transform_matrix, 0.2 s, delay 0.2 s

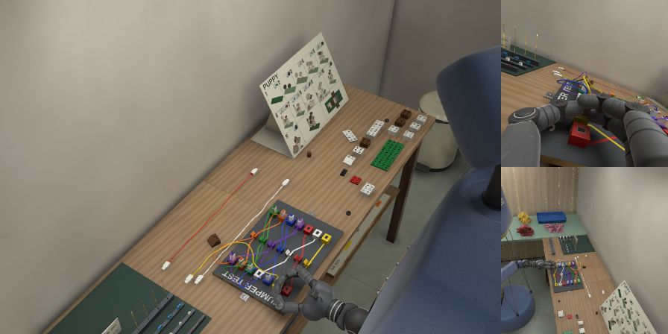R 534 -109 48, 99 10 -13, 14 -94 31, 0, tips 0 -13 159, 15 -1 154, -15 15 164. Base. Camera -80 654 1445, 49 -52 -69, -73 -68 -1
matrix: 0.095 0.135 0.986 0.534 0.320 -0.942 0.098 -0.109 0.943 0.307 -0.133 0.048; gripper: 0.000; thumb: 0.000 -0.013 0.159; index: 0.015 -0.001 0.154; middle: -0.015 0.015 0.164
base: 0.000 0.000 0.000

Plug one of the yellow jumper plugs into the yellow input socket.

matrix: 0.097 0.138 0.986 0.534 0.321 -0.942 0.100 -0.109 0.942 0.307 -0.136 0.048; thumb: 0.000 -0.011 0.158; middle: -0.015 0.011 0.162
